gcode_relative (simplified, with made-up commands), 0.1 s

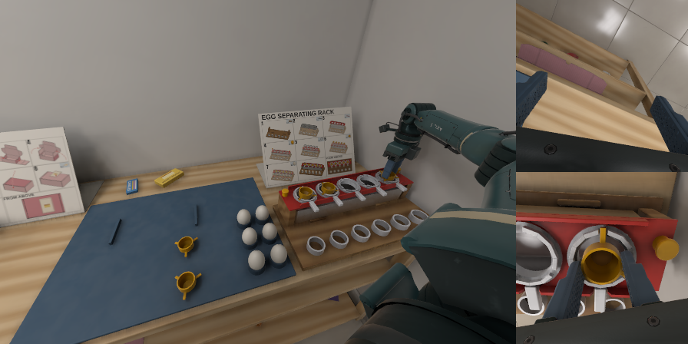R 337 -724 122, 0 0 -100, 2 -100 0, 40. L 314 474 208, 0 0 -100, 0 100 0, 110. Base. Head -31 35. Camera 105 -45 512, 70 -41 -58, -51 -86 0

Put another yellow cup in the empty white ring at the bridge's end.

T1 G91 G1 X0.0 Y0.0 Z0.0 A0.0 B0.0 C0.0 S36.0
